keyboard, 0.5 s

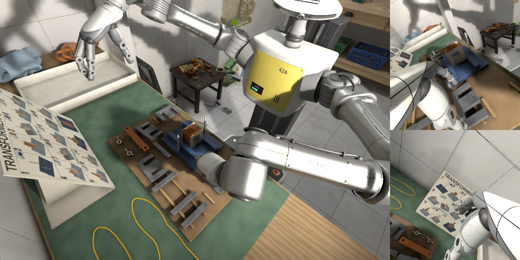R -226 276 484, 0 100 0, -75 0 -66, 104, tips 9 -10 133, 25 112 135, 7 113 135, -11 113 131. L 77 539 301, 13 98 13, 65 1 -76, 79, tips 11 -4 134, 25 -98 136, 7 -99 136, -11 -44 71. Base. Camera 602, 2 74 68, 100 -3 0

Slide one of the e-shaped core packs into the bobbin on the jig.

L> a1 f22 w2 z22 thumb -3 11 0 index 0 -11 0 middle 0 -11 0
